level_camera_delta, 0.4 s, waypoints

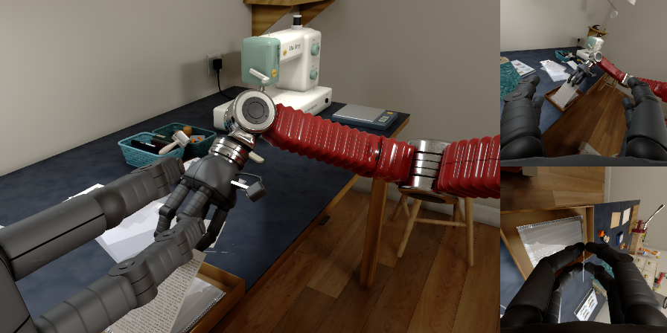R -108 376 516, -45 66 -60, -39 -75 -53, 0, tips 18 -5 148, 18 11 148, -18 8 148, -18 -8 148. L -112 142 206, 7 21 98, 95 -30 0, 126, tips 18 74 147, 18 -74 147, -18 -74 147, -18 74 147. Camera 1226, 0 42 91, 100 0 0

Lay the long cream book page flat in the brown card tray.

R513536520505501496500t500506497i500492497m500494497r500506497 L500500500
